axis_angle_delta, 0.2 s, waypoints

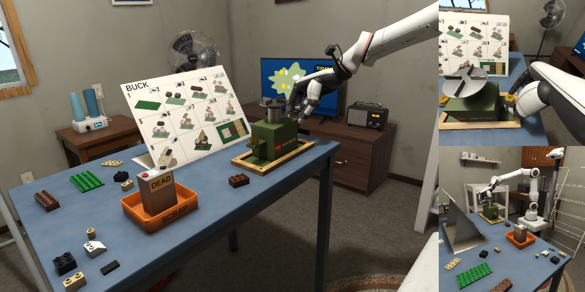R 611 -101 97, 16 49 -86, 95 -31 0, 8, tips 20 46 176, 22 88 178, 10 62 93, -14 58 83, -30 58 75. Base. Camera 70 690 398, 71 -60 -37, -67 -74 -9

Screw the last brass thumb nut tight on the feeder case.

position: -0.1 -0.1 0.1; rotation: -0.11 -0.01 -0.99 10.1; gripper: 0.0; thumb: 0.2 1.4 -0.3; index: 0.2 -1.3 -0.4; middle: 0.0 0.1 -0.4; ring: -0.1 0.1 -0.3; little: 0.0 0.1 -0.1
base: 0.0 0.0 0.0
